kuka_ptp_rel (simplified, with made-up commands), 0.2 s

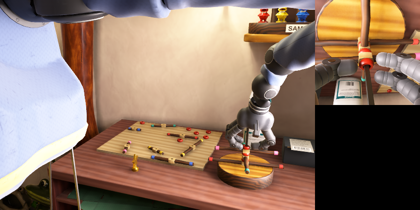R joints 100 80 -124 121 -42 -14 22, 643 -464 117, 39 20 -90, -20 97 13, 25, tips 0 -26 159, 15 22 160, -15 22 159. Torso joints 777. Base. Camera -331 -591 524, 87 42 -27, 43 -90 0

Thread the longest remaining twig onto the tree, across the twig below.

PTP_REL {A1 0.24, A2 1.16, A3 0.54, A4 2.62, A5 -1.21, A6 -2.41, A7 1.90}
GRIP(31.1)
SET_middle({middle_x 0.0, middle_y -0.2, middle_z 1.0})
